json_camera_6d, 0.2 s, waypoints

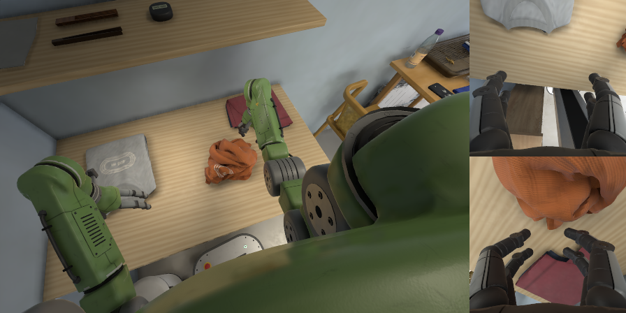R 77 -97 881, 0 48 88, -87 -43 24, 53, tips 18 -35 147, 18 34 147, -18 34 147, -18 -34 147. L -341 166 594, 0 48 88, 90 -38 21, 126, tips 18 74 147, 18 -74 147, -18 -74 147, -18 74 147. Base. Head -25 62. Camera 831, 0 -47 -88
{"right": {"position": [0.077, -0.097, 0.881], "rotation": [-0.491, 0.765, -0.416, -0.871, -0.430, 0.237], "gripper": 0.053, "thumb": [0.018, -0.035, 0.147], "index": [0.018, 0.034, 0.147], "middle": [-0.018, 0.034, 0.147], "ring": [-0.018, -0.034, 0.147]}, "left": {"position": [-0.341, 0.166, 0.594], "rotation": [-0.430, -0.794, 0.430, 0.903, -0.378, 0.205], "gripper": 0.126, "thumb": [0.018, 0.074, 0.147], "index": [0.018, -0.074, 0.147], "middle": [-0.018, -0.074, 0.147], "ring": [-0.018, 0.074, 0.147]}, "base": [0.000, 0.000, 0.000], "head": [-0.444, 1.075]}

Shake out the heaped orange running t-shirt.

{"right": {"position": [0.074, -0.090, 0.903], "rotation": [-0.491, 0.767, -0.414, -0.871, -0.431, 0.235], "gripper": 0.041, "thumb": [0.018, -0.034, 0.147], "index": [0.018, 0.033, 0.147], "middle": [-0.018, 0.033, 0.147], "ring": [-0.018, -0.033, 0.147]}, "left": {"position": [-0.340, 0.166, 0.594], "rotation": [-0.430, -0.794, 0.429, 0.903, -0.378, 0.205], "gripper": 0.126, "thumb": [0.018, 0.074, 0.147], "index": [0.018, -0.074, 0.147], "middle": [-0.018, -0.074, 0.147], "ring": [-0.018, 0.074, 0.147]}, "base": [0.000, 0.000, 0.000], "head": [-0.444, 1.075]}
